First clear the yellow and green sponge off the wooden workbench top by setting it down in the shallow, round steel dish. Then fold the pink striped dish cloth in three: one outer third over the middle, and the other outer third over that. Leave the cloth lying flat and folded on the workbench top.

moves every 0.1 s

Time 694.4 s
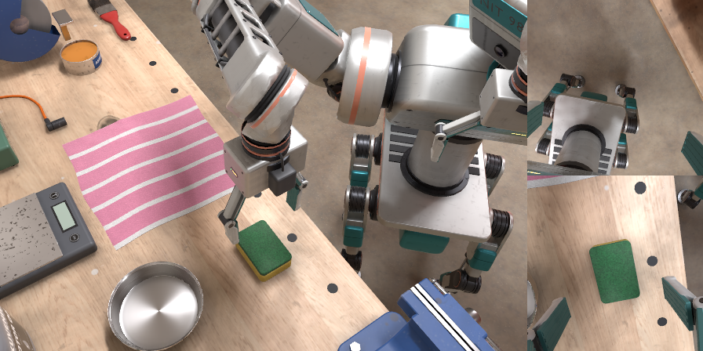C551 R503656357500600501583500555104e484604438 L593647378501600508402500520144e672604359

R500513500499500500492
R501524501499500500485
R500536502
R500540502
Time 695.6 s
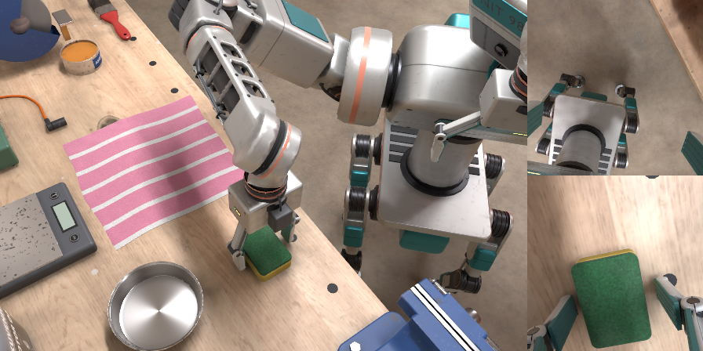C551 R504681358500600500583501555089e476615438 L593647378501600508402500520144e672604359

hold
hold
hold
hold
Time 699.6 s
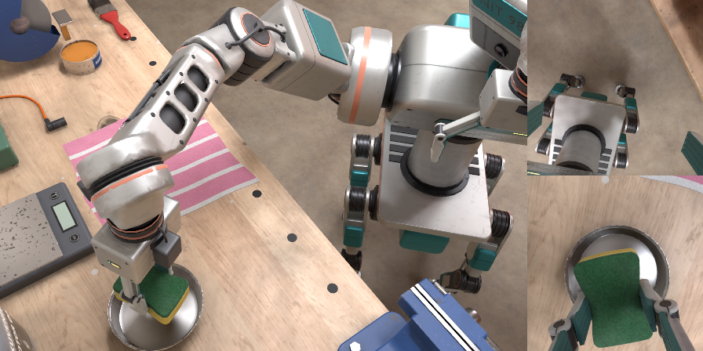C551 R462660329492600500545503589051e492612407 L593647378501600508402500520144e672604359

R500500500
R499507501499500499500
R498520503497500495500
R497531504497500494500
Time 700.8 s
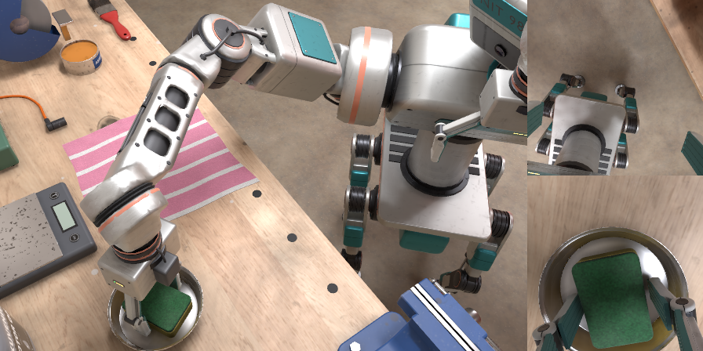C551 R461678330499600497545503589074e482620414 L593647378501600508402500520144e672604359

hold
hold
hold
R500484500
R500468500
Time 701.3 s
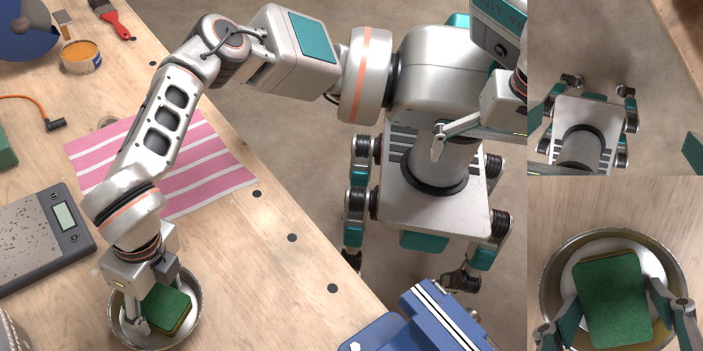C551 R461677330499600497545503589074e482619414 L593647378501600508402500520144e672604359

R499450501500496500500e518483491
R497444506501492500495e520483491
R487454520501487500500
R477470537501485500492
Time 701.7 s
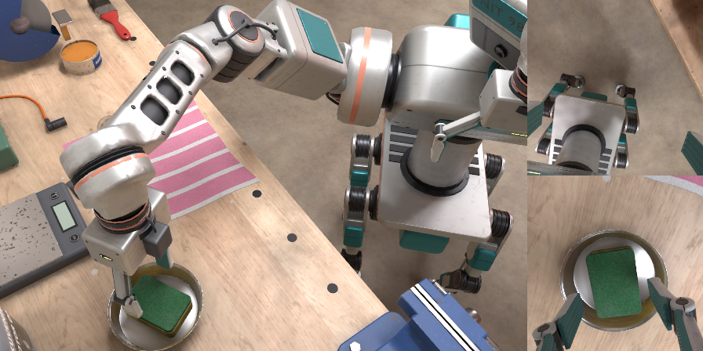C551 R460662331499600497539503592074e488613412 L593647378501600508402500520144e672604359

R469486551501484500500
R465495557501484500497
R464500558501483500500 L500500500
R464502558501482500497
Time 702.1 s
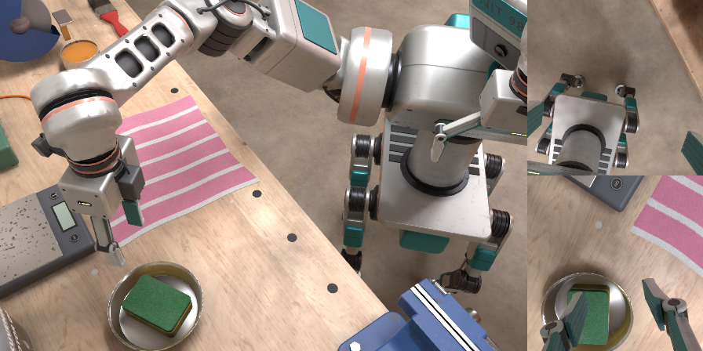C551 R448656350499600497519503598064e482612427 L593647378501600508402500520144e672604359

R464502559501482500500
R464503559502482500497
R464504559502483500500e488509540
R464505559502483500497
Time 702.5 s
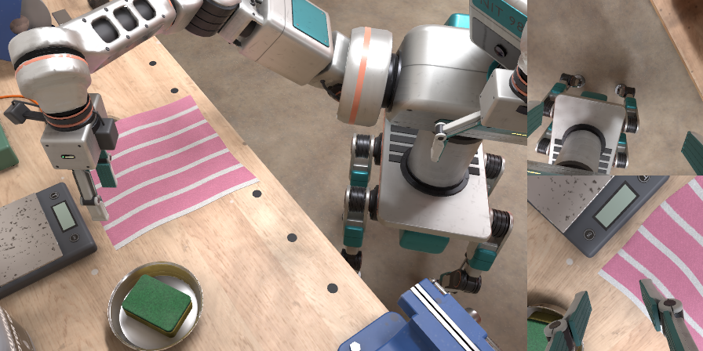C551 R435657370500600498497502600058e476614442 L593647378501600508402500520144e672604359

R464506559501484500500
R464506559501484500497
R464507558502484501500
R464508558502485501497
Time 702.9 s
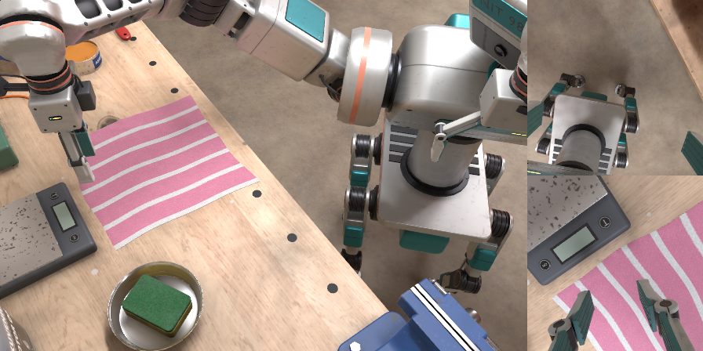C551 R424659388500600498480502598052e473617455 L593647378501600508402500520144e672604359

R464508558502485501500
R464508559502485500497
R464508558502485500500
R465509556502485500500
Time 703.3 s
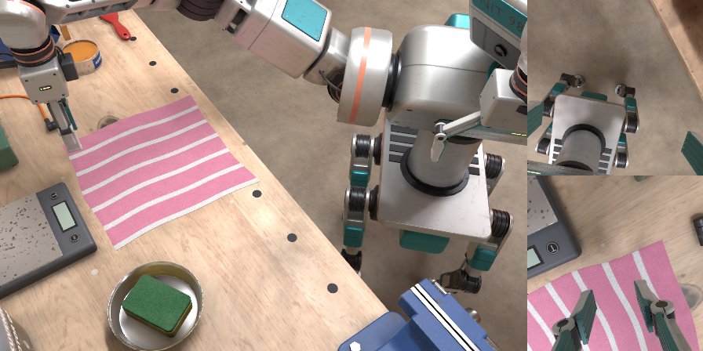C551 R410662410501600499461501592046e472620462 L593647378501600508402500520144e672604359

R470507549501487501500e496509510
R476505539501490501500
R485503524501494501500
hold
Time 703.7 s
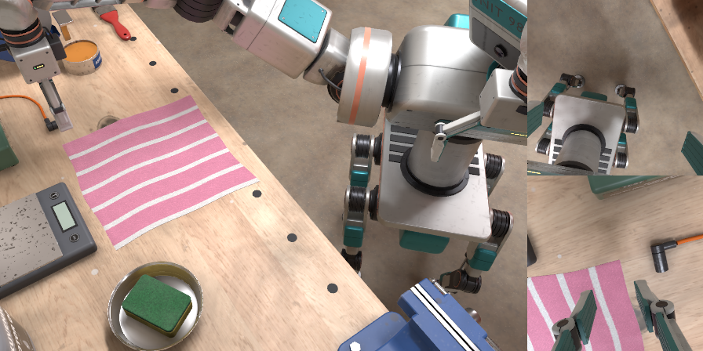C551 R401665424500600499449501586046e471622465 L593647378501600508402500520144e672604359

hold
hold
hold
hold
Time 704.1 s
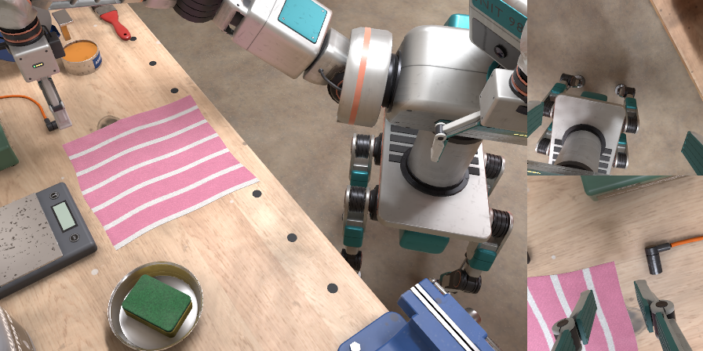C551 R401665425500600500448500586046e471622465 L593647378501600508402500520144e672604359

R500511499500500500486
R500523498500499500479
R499531497
R499532497
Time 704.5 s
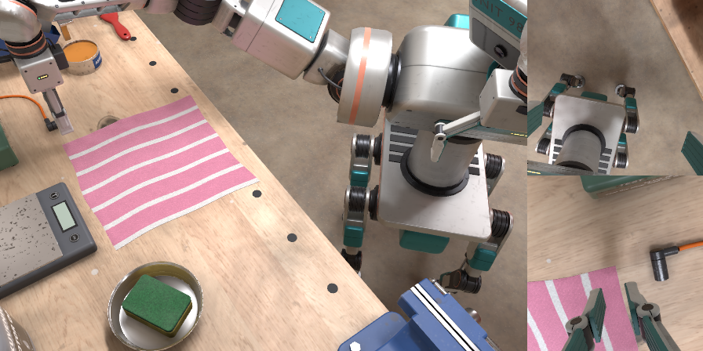C551 R401672424500600500448500585025e470626468 L593647378501600508402500520144e672604359

R500529498
R501527499
R500525499
R500523499
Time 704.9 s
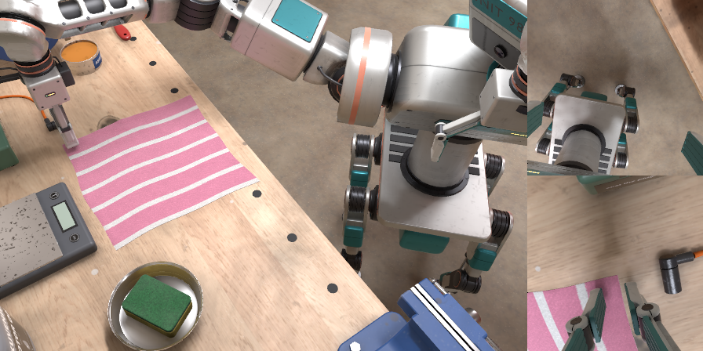C551 R401680424500600500447500585025e468631471 L593647378501600508402500520144e672604359

R500515500
hold
R500505500
hold
hold
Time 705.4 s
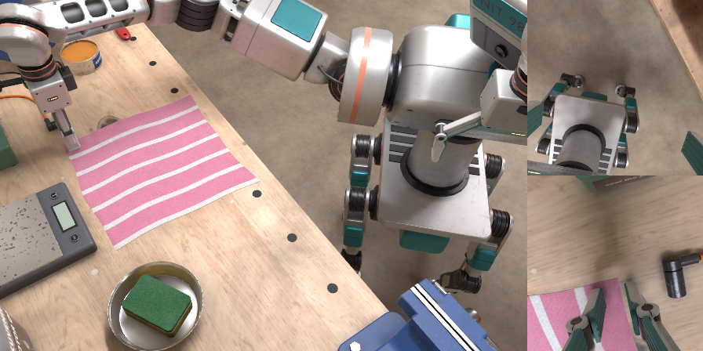C551 R401683423500600500448500585025e468633473 L593647378501600508402500520144e672604359

hold
R501504498501499500494
R502503496501499500488
R503503494
R504502493501500499475
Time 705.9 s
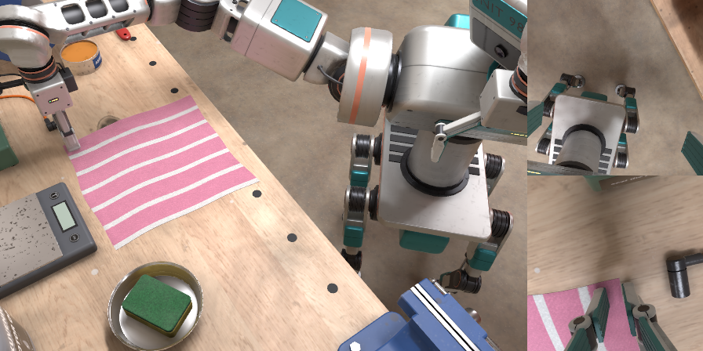C551 R402683422500600500447500585012e468633473 L593647378501600508402500520144e672604359

R503502495
R502501496500500500500
hold
hold
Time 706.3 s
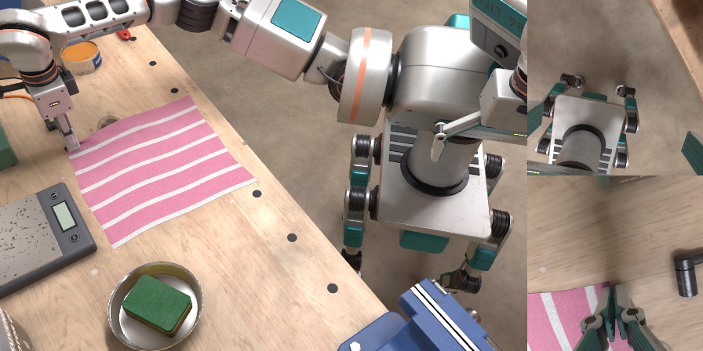C551 R402683421500600500447500585002e468633472 L593647378501600508402500520144e672604359

hold
R501499499
R501490499
R501481498e502491494
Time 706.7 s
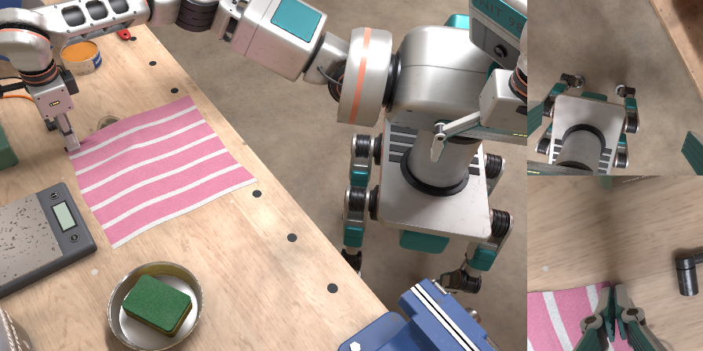C551 R403682421500600500447500585002e468633472 L593647378501600508402500520144e672604359

R501481499
hold
hold
hold
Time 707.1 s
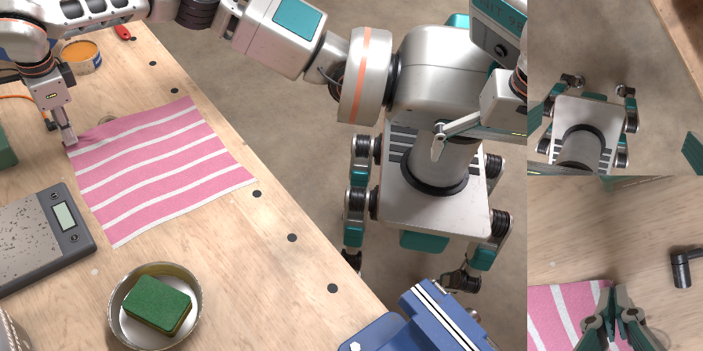C551 R403678420500600500447500585002e468631471 L593647378501600508402500520144e672604359

hold
hold
R505489495
R512479489
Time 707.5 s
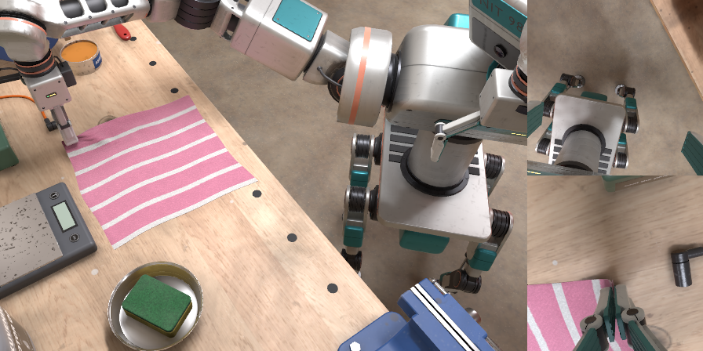C551 R404676420500600500447500585002e468630470 L593647378501600508402500520144e672604359

R519472481
R524472476
R525477471
R526483467
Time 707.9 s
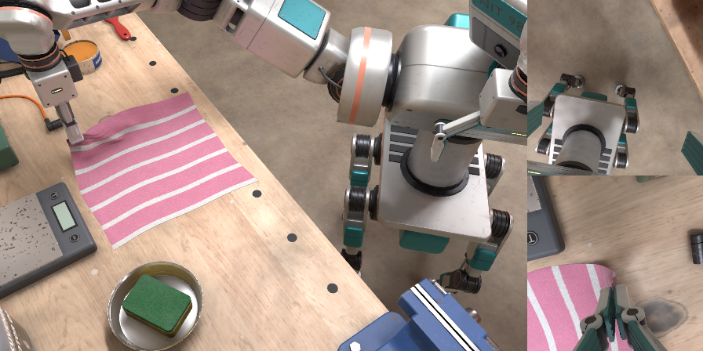C551 R410668413499600501447499585002e471623468 L593647378501600508402500520144e672604359

R525490464
R524496462
R519502465499501499500e497501485
R515505470e496504487
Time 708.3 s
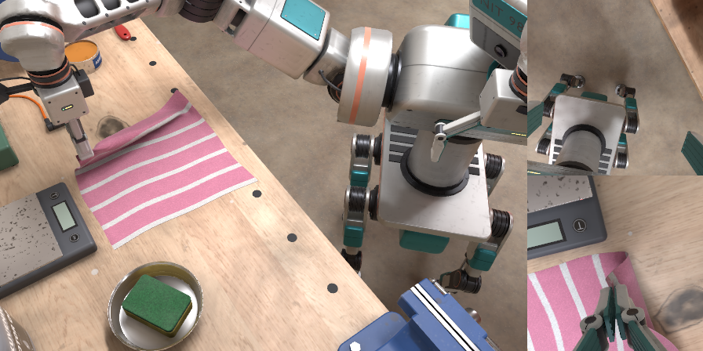C551 R419666399500600501447499585002e472621463 L593647378501600508402500520144e672604359

R509505481
hold
hold
hold
hold
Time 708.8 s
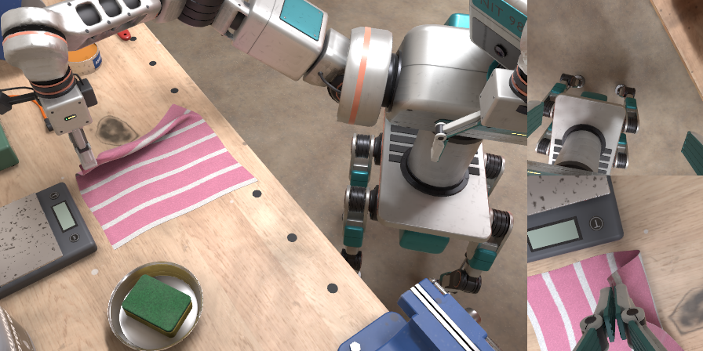C551 R421667396500600500448500585002e471622461 L593647378501600508402500520144e672604359

hold
R502506489
R503514479500499500500
R504525473
R503531474500498501500
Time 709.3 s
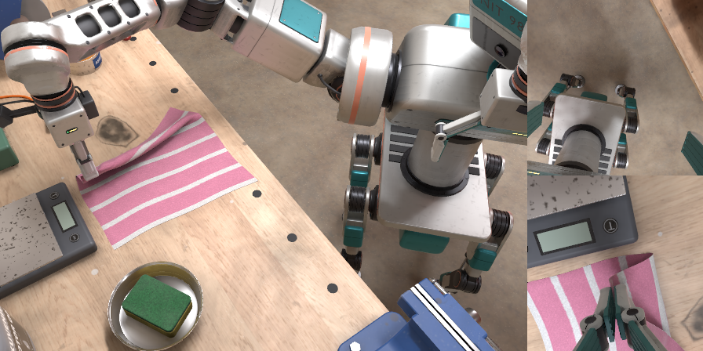C551 R422671390500600501447500585002e470623457 L593647378501600508402500520144e672604359

R502532481
R501528489
R500519495
R500510498
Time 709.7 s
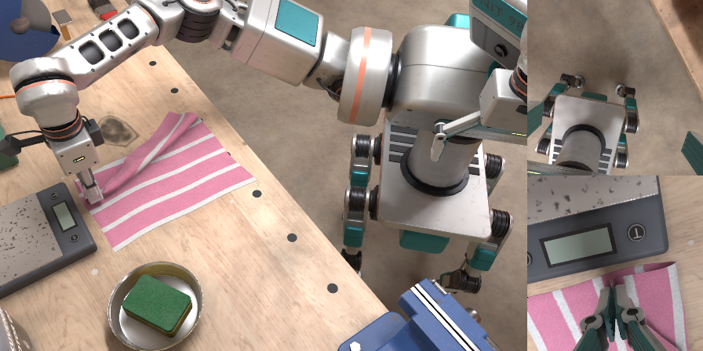C551 R423681385500600500446499584002e468628455 L593647378501600508402500520144e672604359

hold
hold
R500500500
hold
R500500500500500499520
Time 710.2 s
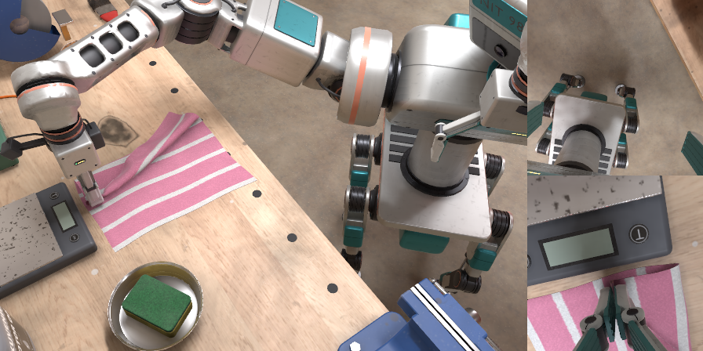C551 R423681385500600500446500584002e467628456 L593647378501600508402500520144e672604359

hold
hold
hold
hold
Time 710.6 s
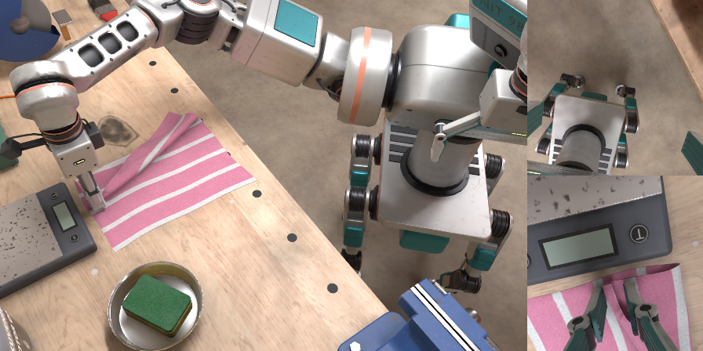C551 R423681385500600500446500584022e467628455 L593647378501600508402500520144e672604359

hold
R500491499500498501500
R502475498500494501500
R507462506500489500506e509481501
R515459521500485500500
